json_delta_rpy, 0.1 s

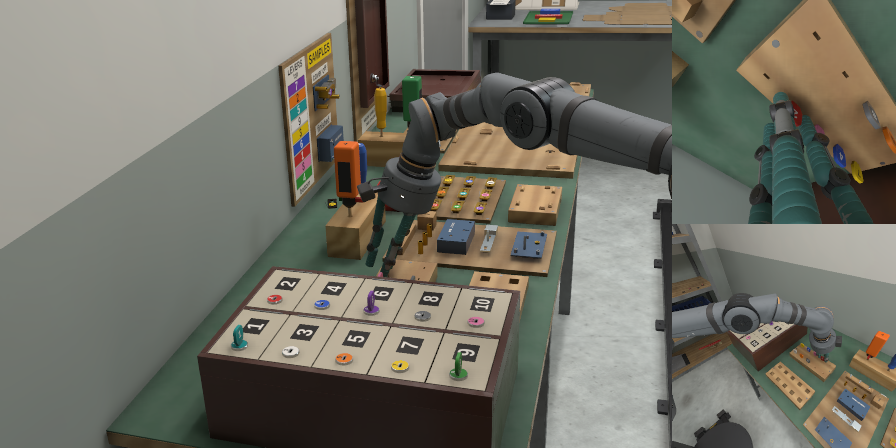R 711 -203 49, 33 1 -94, -94 0 -33, 28. Base. Camera 315 1107 755, 31 -85 -41, -95 -32 -6

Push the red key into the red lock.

{"arm": {"position": {"x": 0.1, "y": 0.1, "z": 6.9}, "grip": 0.19}}
